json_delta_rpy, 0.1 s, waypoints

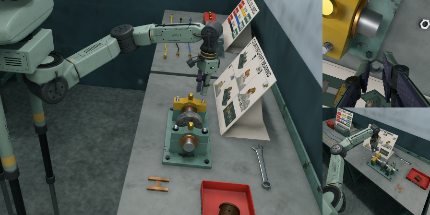R 799 178 982, 0 0 -100, -39 92 0, 18. Base. Camera 683 -1016 1651, -3 84 -55, 99 8 6

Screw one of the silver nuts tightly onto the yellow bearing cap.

{"arm": {"position": {"x": 0.2, "y": -19.6, "z": 20.4}, "rotation": {"roll": 0.2, "pitch": -0.1, "yaw": 38.4}, "grip": 0.00}, "base": {"forward": 0.2, "left": 0.3, "turn_left": 0.0}}
